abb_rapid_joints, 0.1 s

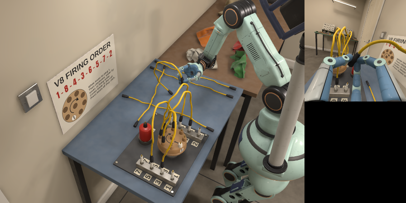R joints 24 39 117 74 104 -56, 394 68 1084, 8 99 10, 96 -4 -29, 8, tips 0 -15 146, 7 9 141, -5 8 141. Torso joints 292. Base. Camera -1 1006 1904, 37 -63 -69, -86 -52 1
MoveAbsJ [24.3,38.9,116.9,73.6,104.0,-56.4], vmax, fine, tool0;
g_MoveTo 7.9;
Set_thumb [0.0,-15.3,145.8];
Set_index [6.6,8.7,141.1];
Set_middle [-4.6,8.4,140.6];
Set_torso [291.6];
Set_base [0.0,0.0,0.0];

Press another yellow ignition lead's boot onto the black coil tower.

MoveAbsJ [17.0,41.1,106.1,74.1,103.5,-56.5], vmax, fine, tool0;
g_MoveTo 3.9;
Set_thumb [0.0,10.6,128.8];
Set_index [-5.4,-8.3,130.1];
Set_middle [6.4,-7.6,130.6];
Set_base [-0.1,0.1,0.0];
